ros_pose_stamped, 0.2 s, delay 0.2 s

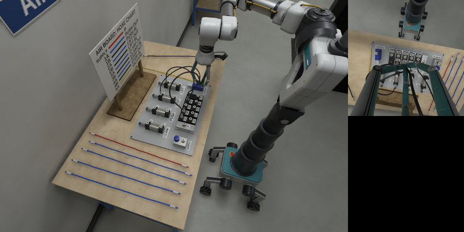R 410 -26 1116, -1 -1 -100, 34 94 -1, 2, tips 0 -6 199, 8 3 200, -7 3 200. Base. Camera 327 669 1841, 17 -53 -83, -95 -30 -1
pose: {position: {x: 0.4104, y: -0.0256, z: 1.1162}, orientation: {x: -0.172, y: -0.985, z: 0.003, w: 0.004}}
gripper: {position: 0.0019}
thumb: {thumb_x: 0.0000, thumb_y: -0.0062, thumb_z: 0.1987}
index: {index_x: 0.0080, index_y: 0.0028, index_z: 0.2001}
middle: {middle_x: -0.0070, middle_y: 0.0026, middle_z: 0.2005}
base: {forward: 0.0000, left: 0.0000, turn_left: 0.000}

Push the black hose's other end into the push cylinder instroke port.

pose: {position: {x: 0.4991, y: -0.0189, z: 1.1378}, orientation: {x: 0.157, y: -0.988, z: 0.000, w: -0.002}}
gripper: {position: 0.0000}
thumb: {thumb_x: 0.0000, thumb_y: -0.0014, thumb_z: 0.1973}
index: {index_x: -0.0041, index_y: -0.0025, index_z: 0.1957}
middle: {middle_x: 0.0044, middle_y: -0.0026, middle_z: 0.1960}
base: {forward: -0.0001, left: 0.0001, turn_left: 0.000}
